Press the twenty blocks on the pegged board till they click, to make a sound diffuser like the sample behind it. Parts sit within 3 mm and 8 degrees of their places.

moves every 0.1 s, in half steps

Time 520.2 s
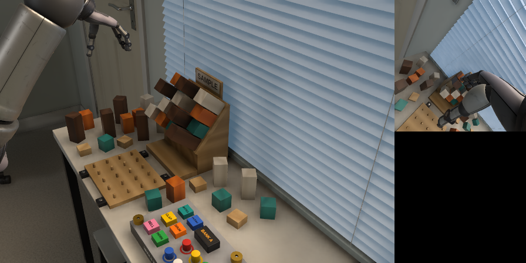C531 R439585495500600500583500555081t513490603i518589604m503590605r489590602e441535408

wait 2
Ri501500500r500491501
Rm501500500r500464495
Ri502500500m502500500r502446473
Rr502456456
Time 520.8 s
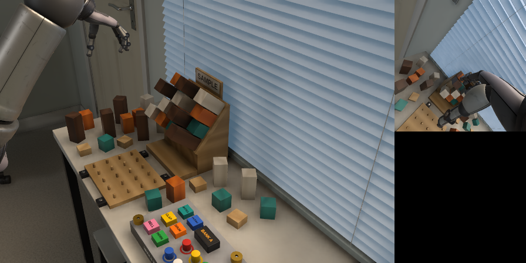C531 R439585495500600500583500555081t513490603i519589604m504590605r489554597e441535408

Rr502479460
hold
hold
Rr500500497
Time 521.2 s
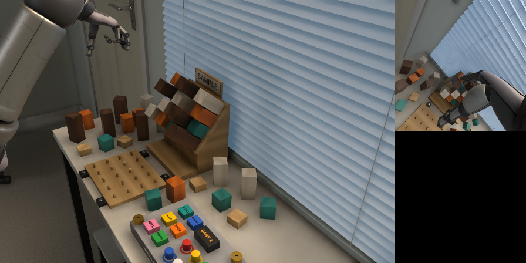C531 R439585495500600500583500555081t513489603i520589604m505590605r491533557e441535408

R498494501
R498480501e500482500
R497462500e500464500
R499452498e500450500
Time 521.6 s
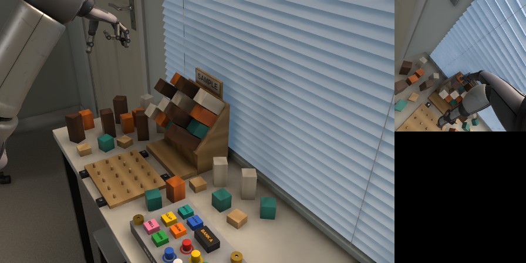C531 R439582495500600500583500555081t513489603i520589604m505590605r491533555e441533408

R499456498e500452500
R500468500e500464500
Re501482502
hold
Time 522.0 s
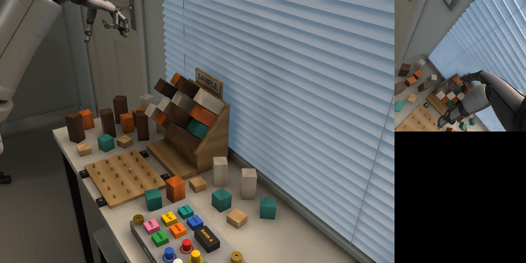C531 R439576495500600500583500555081t513489603i520589604m505590605r491533555e441526408

hold
hold
hold
R501500502503500500500
R507502505507498502500
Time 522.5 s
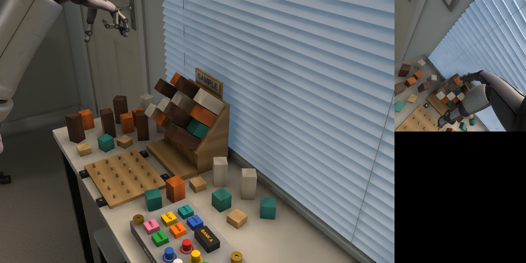C531 R439576495500600501583500556081t513489603i520589604m505590605r491533555e441526408

R513506507512496503500
R520510509518492506500e517504476
R526514510523490507500e521504468
R532514511529488510500e524506460
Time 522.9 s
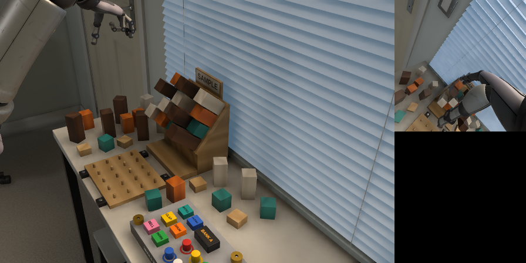C531 R443578497496599511581497559081t513489603i520589604m505590605r491533555e444527405

R535516508533486509500e529510453
R539516504537482508500e530510448
R544514498542480505500e529510441
R549512491543476496500e524508437
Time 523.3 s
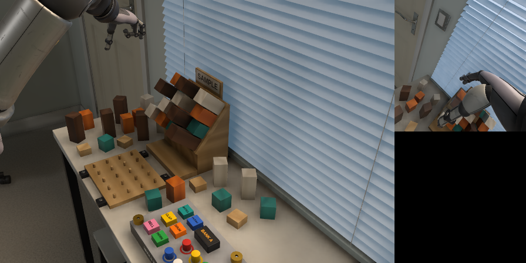C531 R451581499489593535574484566081t513489603i520589604m505590605r491533555e449528396

R549510481537476488500e514504440
R544510472529474482500e503496446
R539510466520474477500e494492454
R533514458510474474500e489488458
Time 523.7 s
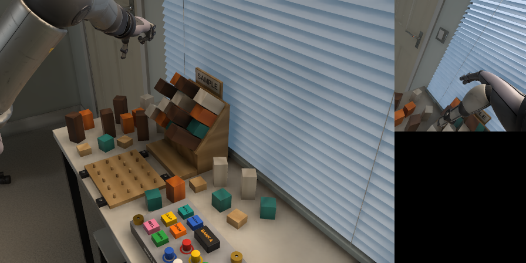C531 R460583494492587549560465572081t513489603i520589604m505590605r491533555e451528386

R528522452502472473500e484488461
R522530441494472477500e483486463
R516540433487472480500e481486464
R514546425479474483500e481488464
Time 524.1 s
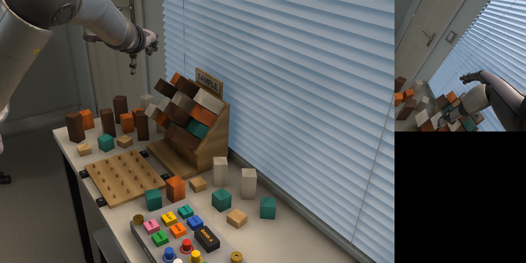C531 R464589483496589545541461582081t513489603i520589604m505590605r491533555e449526379

R511552417474474487500e481490467
R510556413471478490500e482490468
R509558408467482491500e482490471
R507556410465484492500e483492473
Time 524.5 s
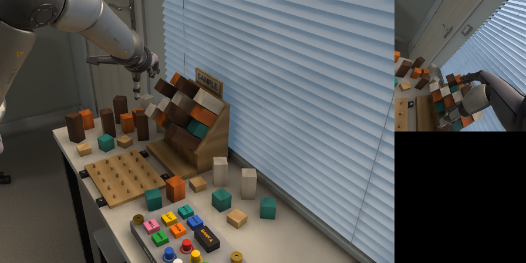C531 R466599466497596528527474593081t513489603i520589604m505590605r491533555e446525372

R508554411465488495500e484494477
R508548417468492495500e485496478
R508540427471494495500e488496482
R507532438475496497500e490496485
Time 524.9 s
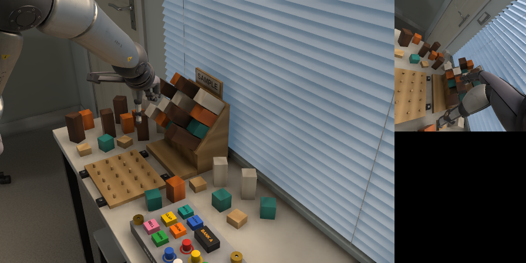C531 R468608451499600509521492597081t513489603i520589604m505590605r491533555e443524368

R506524449480498498500e491496489
R502516465486498498500e494498492
R501508479490500498500e496498495
Re497500500
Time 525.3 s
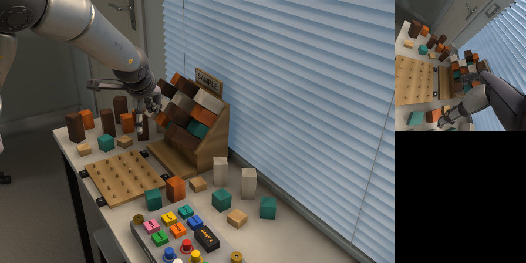C531 R469611444500600501521499598081t513489603i520589604m505590605r491533555e442524366

R499500498497500500500
R498500501
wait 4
R498498504
R497498505
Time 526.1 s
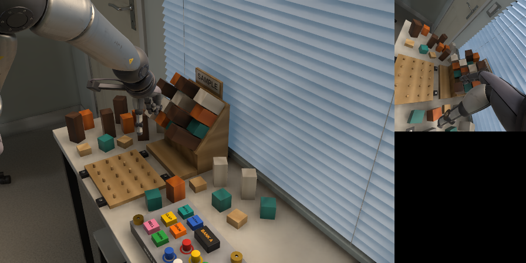C531 R469611444500600500521500598081t513489603i520589604m505590605r491533555e442524366

hold
hold
hold
hold
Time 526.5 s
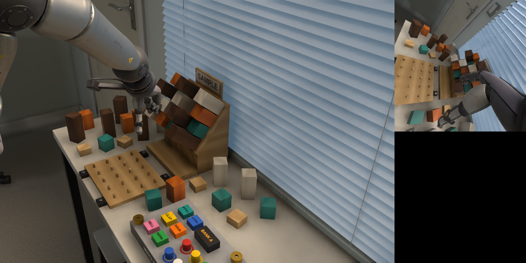C531 R469611444500600500521500598081t513489603i520589604m505590605r491533555e442524366

B501495500
B504482500
B507467500
B509458500
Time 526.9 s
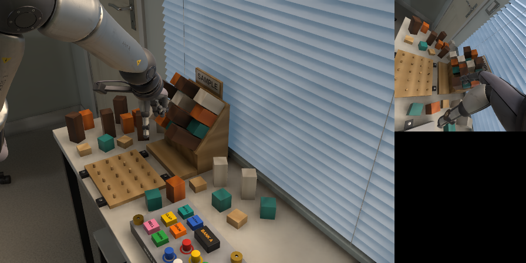C531 R475611438500600500521500598081t513489603i520589604m505590605r491533555e447524361

B509458500
B507468500
R494498505 B504484500
hold
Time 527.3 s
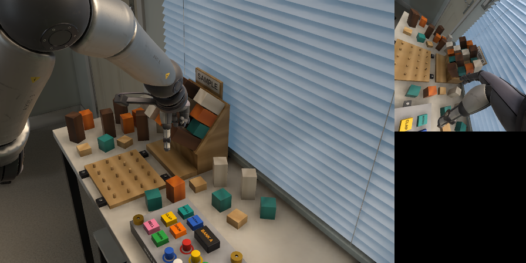C531 R486611428499600500521500598081t513489603i520589604m505590605r491533555e458524351

hold
hold
hold
hold
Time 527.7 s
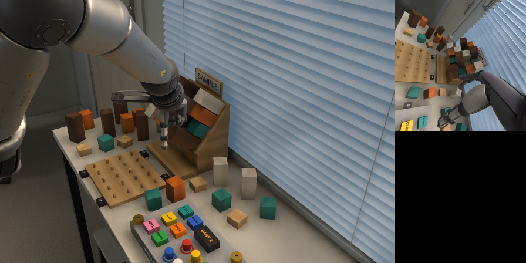C531 R484611429500600500521500598081t513489603i520589604m505590605r491533555e457524351

hold
hold
hold
hold
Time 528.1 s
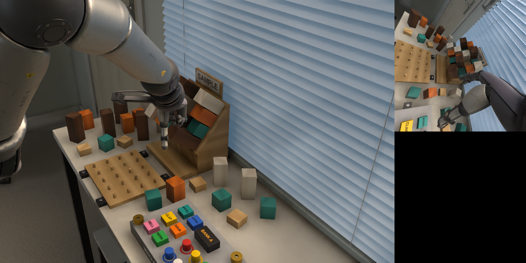C531 R484611430500600500521500598081t513489603i520589604m505590605r491533555e458524351

R510496512500496500500t500502501i500496501m500498500
R523496525500494500500t500511501i500487501m500489500
R541504544500488500500t500511501i500486501m500488500
R556516557500484500500t500513500i500489500m500488500
